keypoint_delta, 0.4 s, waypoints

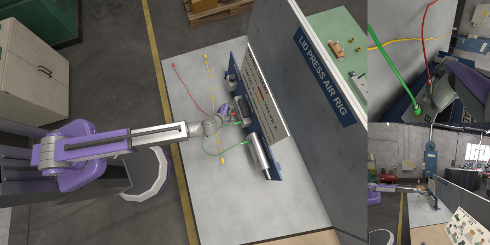R 123 899 320, 80 60 3, -20 23 95, 0, tips 18 38 103, 19 61 105, 7 33 70, -8 28 63, -17 31 55. Base. Camera 980, -15 94 30, 99 16 0

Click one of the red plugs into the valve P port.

R508499503502498492503498492t502513492i501490495m500500500r500500499l501500501 B500500500
